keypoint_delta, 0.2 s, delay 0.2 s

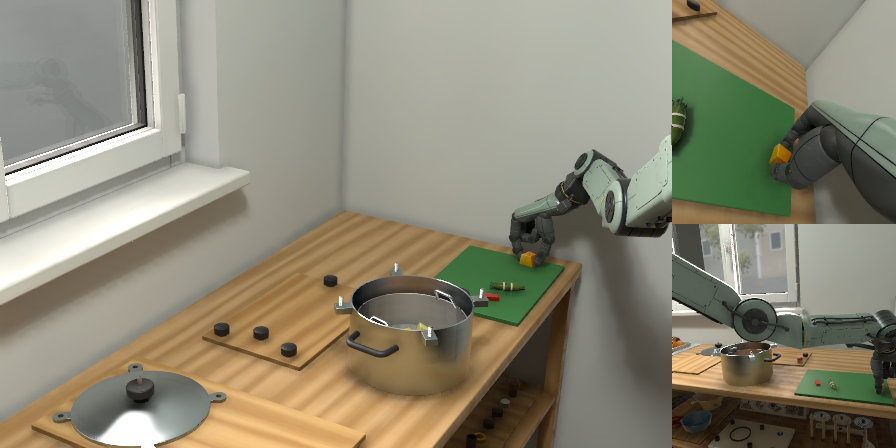R 455 852 1953, 0 100 0, -74 0 68, 12, tips 19 33 148, 21 76 150, 8 53 83, -13 49 74. Base. Camera 1662, 1 37 93, 100 -2 0

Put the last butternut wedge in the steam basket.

R484474475491499508510499491t501511497i501489497m500500495r500501496 B500500500
